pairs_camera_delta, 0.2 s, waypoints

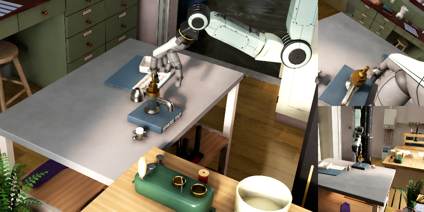R 27 -88 1833, 6 93 37, -82 -17 55, 45, tips 19 11 149, 19 99 150, 8 52 90, -13 49 80. Base. Camera 1029, 5 -85 -52

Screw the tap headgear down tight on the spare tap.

position x=-8 y=-1 z=+9 rotation rx=+1.5 ry=-8.1 rz=-3.0 grip=-14 thumb thumb_x=+0 thumb_y=+10 thumb_z=+0 index index_x=+0 index_y=-10 index_z=+0 middle middle_x=+0 middle_y=+0 middle_z=+0 ring ring_x=+0 ring_y=+0 ring_z=+0 | base forward=+0 left=+0 turn_left=+0.0
